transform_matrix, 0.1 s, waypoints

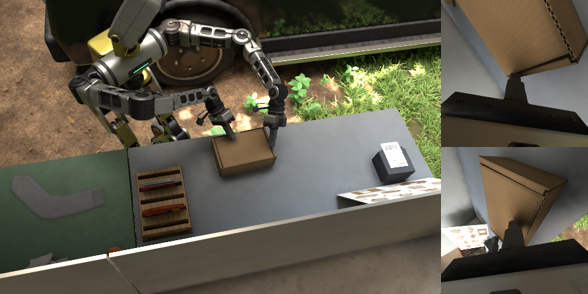R 527 106 864, 72 -1 -69, -69 1 -72, 0. L 663 197 868, 47 -55 -69, 5 79 -61, 0. Base. Camera 993 -538 2146, -32 39 -87, 72 70 5
right matrix: -0.014 -0.691 0.722 0.527 -1.000 0.006 -0.014 0.106 0.005 -0.722 -0.691 0.864; gripper: 0.000
left matrix: -0.880 0.052 0.471 0.663 -0.251 0.793 -0.555 0.197 -0.403 -0.607 -0.685 0.868; gripper: 0.000
base: 0.000 0.000 0.000

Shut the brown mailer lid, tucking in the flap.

right matrix: 0.017 -0.696 0.718 0.535 -1.000 -0.001 0.022 0.123 -0.014 -0.719 -0.695 0.856
left matrix: -0.880 0.037 0.474 0.684 -0.259 0.798 -0.544 0.192 -0.398 -0.602 -0.692 0.858
